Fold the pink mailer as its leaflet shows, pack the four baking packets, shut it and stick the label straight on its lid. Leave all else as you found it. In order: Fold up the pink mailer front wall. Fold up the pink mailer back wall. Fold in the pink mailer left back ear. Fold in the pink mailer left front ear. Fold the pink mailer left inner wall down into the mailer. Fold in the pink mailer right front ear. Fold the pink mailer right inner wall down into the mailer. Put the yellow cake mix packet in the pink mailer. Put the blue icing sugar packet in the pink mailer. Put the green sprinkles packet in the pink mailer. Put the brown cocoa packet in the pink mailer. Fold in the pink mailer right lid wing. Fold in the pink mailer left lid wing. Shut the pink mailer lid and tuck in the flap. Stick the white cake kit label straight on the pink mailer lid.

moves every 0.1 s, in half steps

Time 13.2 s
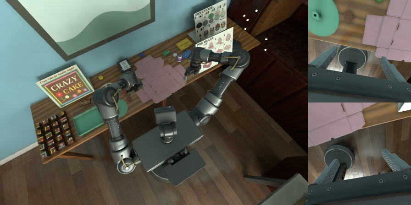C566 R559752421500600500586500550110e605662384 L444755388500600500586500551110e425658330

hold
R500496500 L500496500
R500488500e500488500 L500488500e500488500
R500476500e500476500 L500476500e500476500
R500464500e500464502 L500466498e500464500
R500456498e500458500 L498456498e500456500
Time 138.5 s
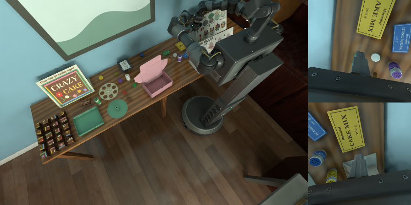C566 R575767570485596525448471580000e642682540 L541767547484595526552530420000e525678480

hold
hold
hold
hold
L501498498
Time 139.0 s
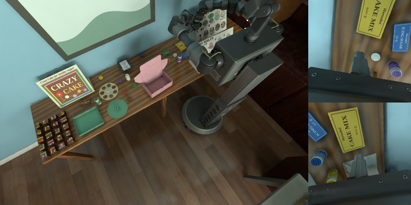C566 R575767570484596524448471580000e643682541 L541767547484596525552529420000e525677480

R501500498 L502498496
hold
R501500498
hold
hold
hold
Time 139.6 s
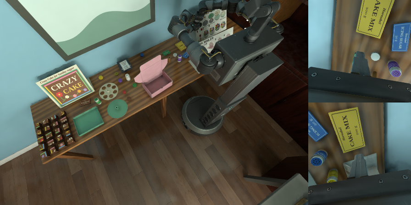C566 R575767570484596524448471580000e643682541 L541766547484596525552529420000e525677480

R517534515509500486500 L505534509506500492500
R533570529517500475500 L509572518511502481500
R542596538520500467500 L508598520514502476500
R538594541519502469500 L508596521514502476500
R525582526514502480500 L506582516511500485500
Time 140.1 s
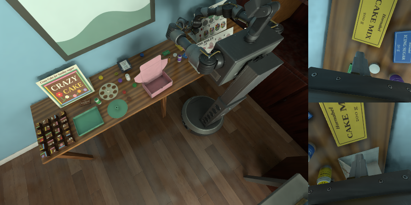C566 R582782576501594535443472577000e634691535 L542782550497595532555528421000e521690477

R512568512 L503568508505500494500
R505558504 L501558503
R501556503 L501556503e519536502
R499552502 L501552503e519532502
R497548501 L499546502e517530502
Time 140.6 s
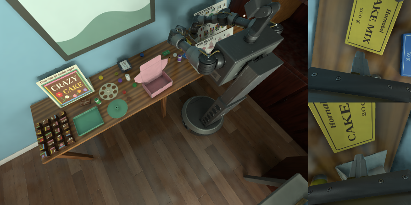C566 R584797578505592538442472577000e628704529 L543797552500594534556529422000e524701477

R497536501 L498536499e513526500
R498528499 L500528500e513520500
R495514497 L505514503
R490506493 L509506504
R482500491 L499500502
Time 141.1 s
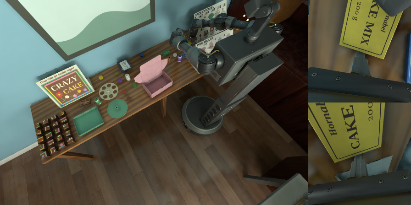C566 R583803578505592538443471577000e625709525 L543803552500594535556529422000e528706478

R478500490 L487500496
R475500488 L479500492
R473500487 L476498491
R473502487496500505500 L476498491498500504500
R473502487492500512500 L477500491496500509500
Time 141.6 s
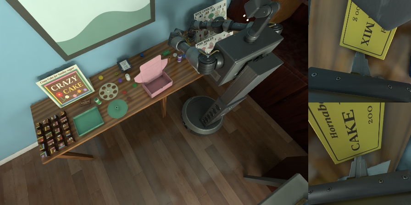C566 R577803576504593537443472577000e618711518 L538803550499594534556529422000e524705476

R473502487490500517500 L478502490492500512500
R473502487490500517500 L480502490492500512500
R473502487490500517500 L479500492492500512500
R471502486490498517500 L478502490494500513500
R469502485490498517500 L477502489494500513500
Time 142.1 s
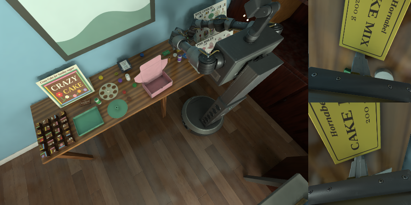C566 R571804573492595530447471579000e623710522 L533803548489595528553530420000e527704478

R471502486490500515500 L480502490493500510500
R478502490492500512500 L490500497495500506500
R487500494 L504500502
R490500493 L511500505
R488500492 L513500506
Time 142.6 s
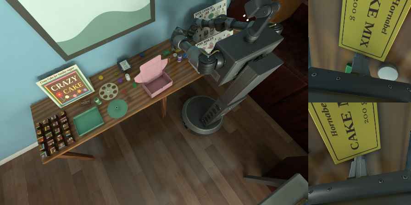C566 R568804571485596525449471581000e624710523 L529804547484596525551530419000e529704479

hold
L514500507501502498500
hold
hold
R489488490 L514488507
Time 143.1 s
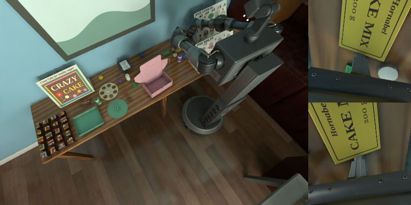C566 R568804571485596525449471581000e623710523 L529804547483596524551529419000e530704479

R487474489 L514474507
R488454492 L514454507
R489442490e517452530 L515442505
R488432492 L515432505e479448501
R489438490 L513436504e482452500
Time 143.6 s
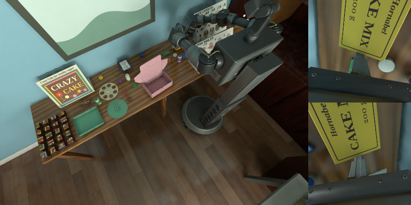C566 R568794571486596526449471581000e628702529 L529794547483596524551530419000e526697479

R489458490 L513456506e491464500
R489480490
hold
hold
hold
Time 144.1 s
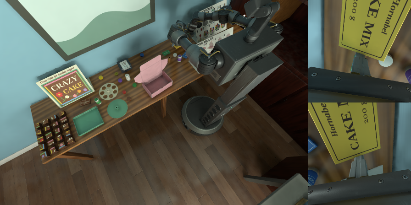C566 R567789571486596525449471581000e629698531 L529789547483596524551529419000e525692479

hold
R492468485 L518466500
R496438480 L522436495
R497414479 L523414493
R499414475 L525416490
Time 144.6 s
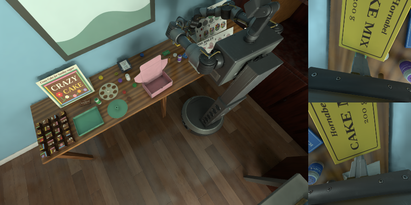C566 R569778569486596525449471581000e633692535 L531777545483596524551530419000e521686478

R498414477 L524416492
R498418477 L522418491
R498420472 L521418488e487440489
R497420465 L522420482e484436483
R497420454498504504500e510440503 L518420476502506496500e477440478
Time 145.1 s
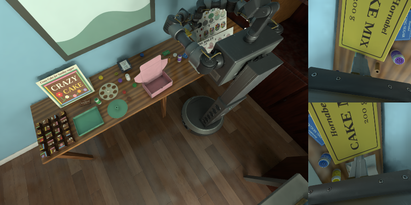C566 R571758565486596526449471581000e638679538 L533758540483596524551530419000e517671475

R500424445499508502500e508428497 L518424471502512496500
R500430436499512502500e503418490 L516428468502516496500
R500434431496512503500e498418486 L515432463502516496500
R501436429496512503500e494418480 L516434461502516496500
R501436428496512503500e492418474 L517436459502516496500
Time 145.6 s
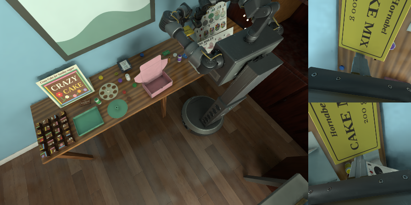C566 R574742551489596527458471586000e639661536 L533742530485595526542530414000e509659467

R502436426499512502500e490412466 L518438458502516496500e479442461
R501438423498512504500e489410459 L517440455502516496500e482438458
R501446419498512504500e489420459 L520446450500516496500e481448457
R503454415498510504500e490438462 L521454443500514496500e476462457
R503466415e489446464 L524464436e480464459
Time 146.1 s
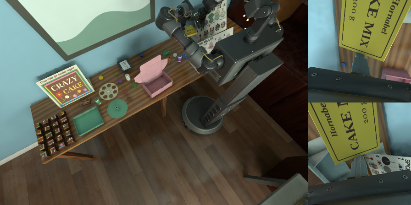C566 R577730533491595529468470590000e637641528 L535730517488595527532530410000e504647457

R505476416496502503500e489452464 L527476431e486456460
R505486416 L529486425e489460464
R507492412 L531494422e487474467
R507496412 L531496422e485484471
R506498418 L528498427e488486474
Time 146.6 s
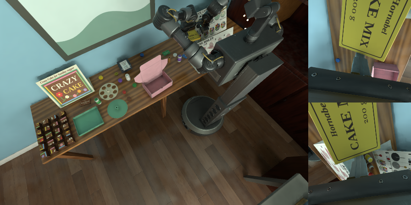C566 R581728514492596528468471590000e634633521 L539728498488595527532530410000e501639448

R499498446 L522498455
R495498473 L518498482
hold
hold
hold
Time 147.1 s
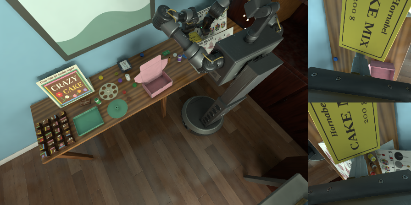C566 R582728509492596528468471590000e633632519 L540728494489596527532529410000e500638446

R489498495 L512498503
hold
hold
L513498506502502496500
L513498506
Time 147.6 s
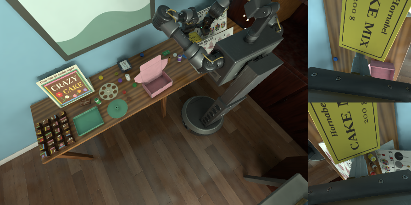C566 R582728509492596528468471590000e633632519 L540728494489596527532529410000e500638446

hold
B500500502
B500500504
L512498503 B500500508
B500500510
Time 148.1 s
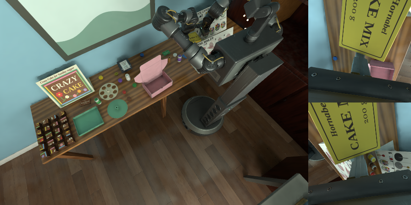C566 R581728508491596528467471590000e632632519 L539728492488596527533529410000e499638445

B500500513
B500500514
B500500516
B500500516
B500500518
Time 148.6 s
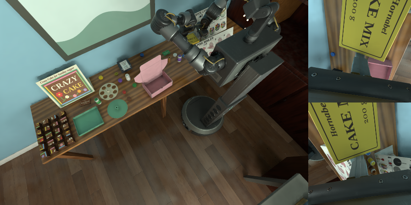C566 R575728506490596527462471588000e626632519 L534728487487596526538529412000e498638438

B500500518
B500500518
B500500516
B500500515
B500500514
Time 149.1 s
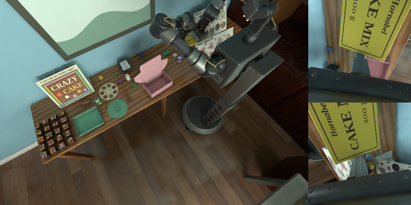C566 R570728502488596526457471586000e619632518 L530728481485596525543529415000e496638429

B500500512
B500500509
B500500507
hold
B500500502
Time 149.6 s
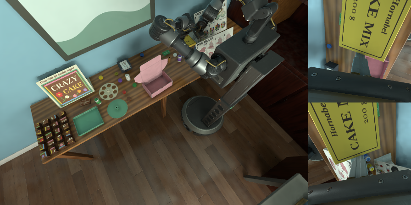C566 R567728500488596526455471584000e616632517 L528728478485596525545529416000e496638425

B500500502
B500500504
B500500507
B500500510
B500500513
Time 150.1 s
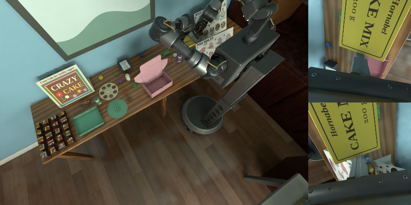C566 R565728499487596526453471583000e614632517 L526728476484596525547529417000e495638423

B500500515
B500500516
B500500517
B500500517
B500500517
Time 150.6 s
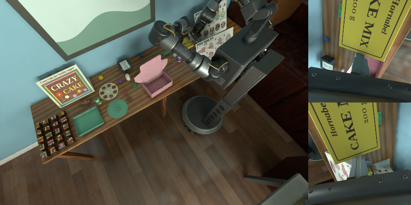C566 R560728495486596525448471580000e608632516 L523728470483596524552529420000e495638415

B500500517
B500500517
B500500516
B500500514
B500500511
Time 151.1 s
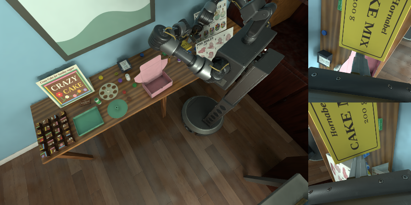C566 R555728490484596524444471577000e602632514 L519728463482596523556529423000e495638407

B500500509
B500500506
B500500504
hold
B500500502
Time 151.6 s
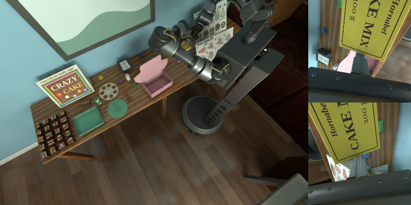C566 R554728489484596524442471576000e599632514 L518728461481596522558529424000e495638404

B500500505
B500500508
B500500511
B500500512
B500500514
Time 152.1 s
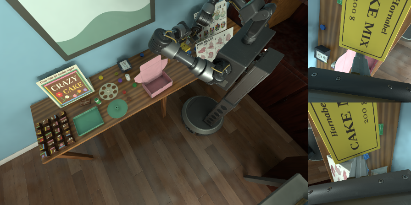C566 R551728486483596523440471574000e596632513 L517728457480596522560529426000e495638400

B500500516
B500500517
B500500518
B500500518
B500500518
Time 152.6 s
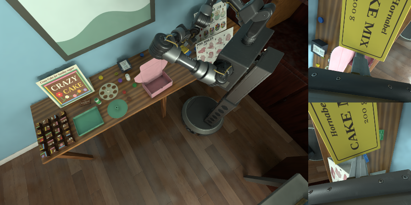C566 R547728481482596522435471571000e590632510 L514728450479596520565529430000e496638392

B500500516
B500500515
B500500513
B500500511
B500500508
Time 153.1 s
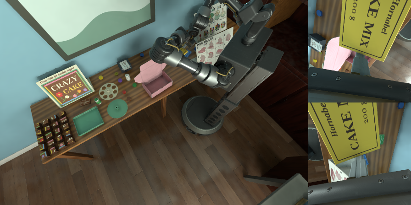C566 R543728477481596521432471567000e585632508 L512728444478596519568529433000e497638385

B500500506
hold
B500500502
B500500503
B500500505
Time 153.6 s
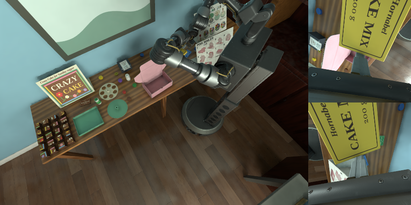C566 R542728476480596521431471566000e584632507 L512728443478596519569529434000e497638383

B500500508
B500500511
B500500514
B500500515
B500500516
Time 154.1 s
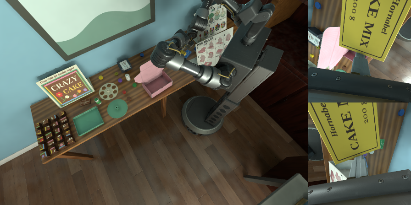C566 R540728472479596520428471563000e580632505 L510728437477596518572529437000e499638377

B500500517
B500500517
B500500517
B500500517
B500500516
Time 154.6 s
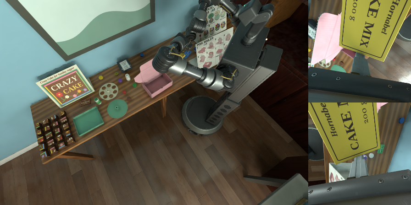C566 R536728466478596519424471559000e574632502 L509728430476596517575529441000e501638369

B500500515
B500500513
B500500511
B500500508
B500500505
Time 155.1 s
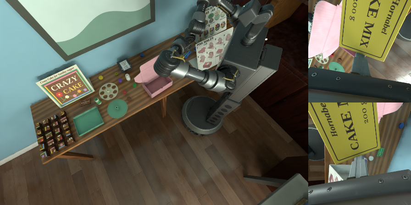C566 R534728462478596518422471556000e570632499 L508728425475596516578529444000e503638363

hold
B500500502
B500500503
B500500506
B500500509
